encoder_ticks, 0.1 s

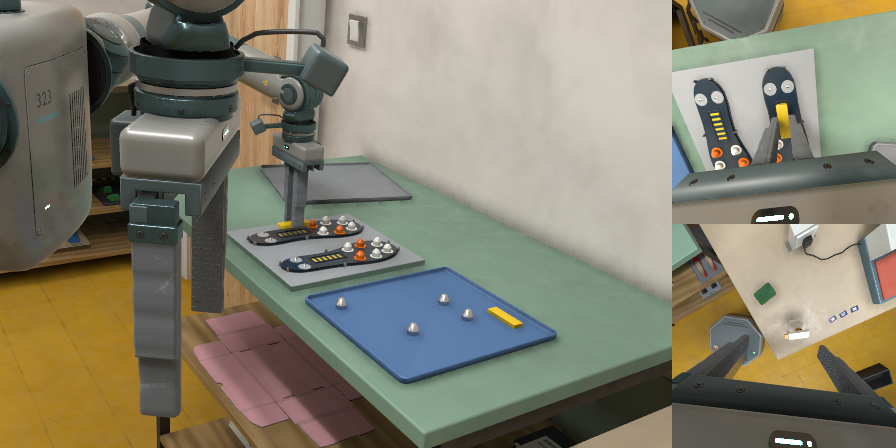R joints 4 125 3 122 -56 78 -152, 393 -455 321, 0 0 -100, 0 -100 0, 128. L joints 57 93 -72 124 -97 77 66, 381 525 50, 0 0 -100, -57 82 0, 19. Torso joints 721. Base. Camera 503 -921 595, -2 93 -36, 100 5 7
2093,3469,2081,3441,1407,2932,323,128,2695,3106,1232,3454,944,2918,2805,19,721,0,0,2048

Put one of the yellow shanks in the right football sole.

2093,3469,2082,3441,1407,2932,323,128,2684,3101,1222,3450,931,2901,2807,0,721,0,0,2048
